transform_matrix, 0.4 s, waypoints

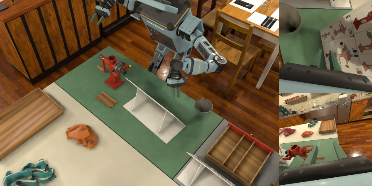R 500 -294 364, 91 16 -39, 17 -99 0, 51. L 508 479 162, 37 38 -85, 88 -43 19, 26. Base. Camera 1479 1058 1501, -47 -44 -76, -68 73 0
right matrix: 0.389 0.168 0.906 0.500 0.064 -0.986 0.156 -0.294 0.919 -0.002 -0.395 0.364; gripper: 0.051
left matrix: 0.297 0.881 0.368 0.508 0.820 -0.433 0.376 0.479 0.490 0.190 -0.851 0.162; gripper: 0.026
base: 0.000 0.000 0.000

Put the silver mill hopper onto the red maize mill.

right matrix: 0.390 0.168 0.905 0.500 0.063 -0.986 0.156 -0.294 0.919 -0.004 -0.395 0.364
left matrix: 0.074 0.994 0.086 0.469 0.780 -0.111 0.616 0.627 0.621 0.021 -0.783 0.156
